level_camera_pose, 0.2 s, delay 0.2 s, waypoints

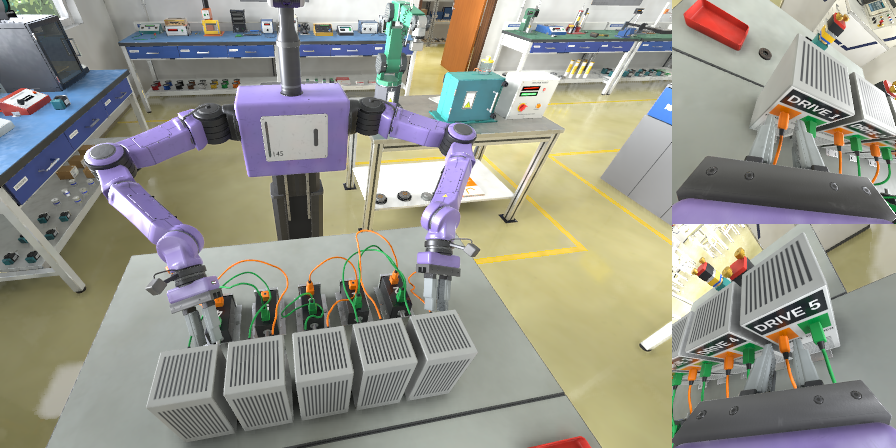R -257 613 320, 34 62 -70, -93 35 -15, 27. L 252 612 407, -9 62 -78, -92 -34 -17, 27. Base. Camera 787, 2 66 75, 100 -2 0
R436653330534562430407535485027 L563653352491562422408466483027 B500500500

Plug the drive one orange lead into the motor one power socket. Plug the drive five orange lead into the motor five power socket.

R432634339518558420412546513027 L566627365509557419416461463027
